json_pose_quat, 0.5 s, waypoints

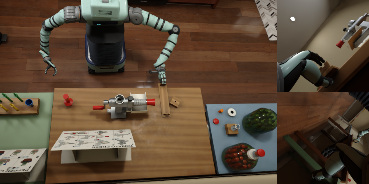R 368 -500 361, 94 -29 -16, 28 96 -7, 56, tips 13 5 105, 17 74 105, 4 74 105. L 704 376 779, 98 -3 -17, -17 1 -99, 52, tips 12 -7 104, 18 -72 106, 3 -72 106. Base. Camera 1317 -34 2173, -37 15 -92, 11 99 12
{"right": {"position": [0.368, -0.500, 0.361], "rotation": [0.637, 0.083, 0.757, -0.119], "gripper": 0.056, "thumb": [0.013, 0.005, 0.105], "index": [0.017, 0.074, 0.105], "middle": [0.004, 0.074, 0.105]}, "left": {"position": [0.704, 0.376, 0.779], "rotation": [0.449, -0.532, 0.550, -0.461], "gripper": 0.052, "thumb": [0.012, -0.007, 0.104], "index": [0.018, -0.072, 0.106], "middle": [0.003, -0.072, 0.106]}, "base": [0.000, 0.000, 0.000]}

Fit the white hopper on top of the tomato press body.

{"right": {"position": [0.368, -0.501, 0.361], "thumb": [0.013, 0.004, 0.104], "index": [0.017, 0.073, 0.105]}, "left": {"position": [0.706, 0.375, 0.779], "gripper": 0.051, "thumb": [0.012, -0.009, 0.104], "index": [0.018, -0.071, 0.105], "middle": [0.003, -0.071, 0.106]}}
